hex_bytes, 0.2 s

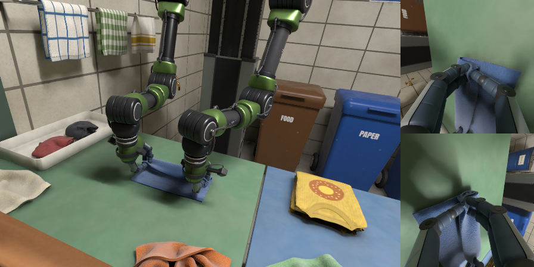R -153 434 665, 24 75 61, 28 -66 70, 2, tips 0 -14 145, 12 6 147, -12 4 147. L 46 436 592, 24 75 61, -27 66 -70, 0, tips 0 14 145, 12 -3 148, -12 -3 146. Base. Camera 1273, 4 43 90, 100 -8 0

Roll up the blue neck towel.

8007EF7F487B7FE7FFFFF8007E080780083880E80083C8128008177F3781801800FFF80082380E8007BE8108007CF813800800800
